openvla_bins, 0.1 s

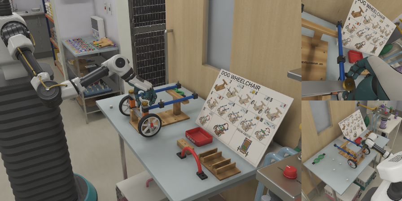R -27 8 1332, 5 90 42, 100 -2 -9, 36, tips 15 22 124, 23 72 125, 6 72 125, -10 40 66, -21 40 59. Base. Camera 734, -5 -91 -42

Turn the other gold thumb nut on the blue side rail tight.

128 128 128 128 128 128 73 128 130 128 128 126 128 128 126 128 128 128 128 128 128 128 128 128 128
